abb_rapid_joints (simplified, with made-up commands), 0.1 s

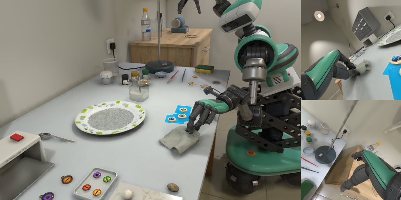R joints 159 11 -68 76 -93 112 -115, 521 28 323, 0 0 -100, 100 0 0, 96, tips 15 -12 123, 21 106 124, 4 106 125, -13 107 122, -28 104 102. L joints 25 29 80 105 29 -51 -12, 326 815 33, 36 62 -69, -35 -60 -72, 0, tips 14 -37 125, 23 -49 125, 8 -50 126, -10 -43 56, -22 -42 51. Torso joints 15. Camera 210 1420 414, 35 -84 -42, -93 -37 -3
T_ROB_R: MoveAbsJ [158.9,11.0,-68.0,76.2,-93.2,112.4,-115.0], v10, fine, tool0;
T_ROB_R: g_MoveTo 96.0;
T_ROB_R: Set_thumb [14.9,-12.0,123.1];
T_ROB_R: Set_index [21.1,105.7,124.2];
T_ROB_R: Set_middle [3.9,106.3,125.3];
T_ROB_R: Set_ring [-12.6,106.7,121.6];
T_ROB_R: Set_little [-28.1,104.4,102.2];
T_ROB_L: MoveAbsJ [25.3,29.2,80.1,105.3,29.1,-51.2,-12.3], v10, fine, tool0;
T_ROB_L: g_MoveTo 0.0;
T_ROB_L: Set_thumb [13.8,-37.1,125.1];
T_ROB_L: Set_index [22.6,-48.7,125.2];
T_ROB_L: Set_middle [8.4,-50.2,125.6];
T_ROB_L: Set_ring [-9.9,-43.1,56.0];
T_ROB_L: Set_little [-21.7,-41.6,50.9];
Set_torso [14.5];

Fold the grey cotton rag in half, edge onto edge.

T_ROB_L: MoveAbsJ [25.3,29.0,80.0,105.6,28.6,-51.4,-12.1], v30, fine, tool0;
T_ROB_L: Set_thumb [17.2,-61.5,115.7];
T_ROB_L: Set_index [20.2,-37.7,120.9];
T_ROB_L: Set_middle [5.4,-39.7,119.9];
T_ROB_L: Set_ring [-10.0,-43.4,56.0];
T_ROB_L: Set_little [-21.1,-40.9,51.3];
